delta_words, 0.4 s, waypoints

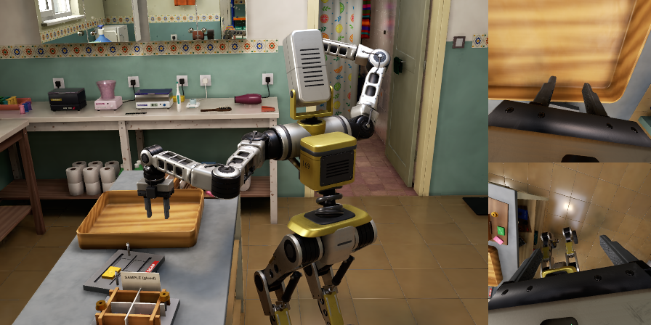R 260 468 2070, 0 100 0, 90 0 44, 110. L -309 736 1488, 0 100 -1, 98 0 -21, 51. Base. Camera 831, -1 35 94, 100 3 0

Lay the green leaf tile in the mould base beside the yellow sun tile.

R right 0 L right 59 away 135 tipaway 1 ccw 2 B500500500
